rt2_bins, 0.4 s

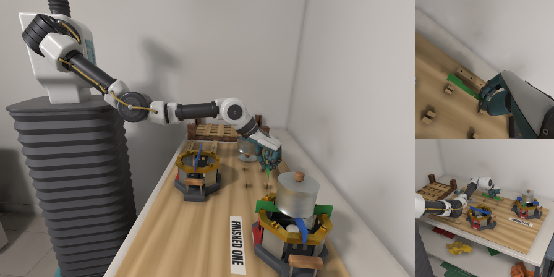R 670 -411 71, 9 -2 -100, 95 -28 9, 0, tips 15 40 124, 23 53 125, 6 52 125, -10 42 56, -22 42 51. Base. Camera 353 -969 391, 19 92 -35, 98 -20 1

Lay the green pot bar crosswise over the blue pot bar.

0 112 131 178 127 128 147 255 128 128 128 128 128 128 128 128 128 128 128 128 128 128 128 128 128 128
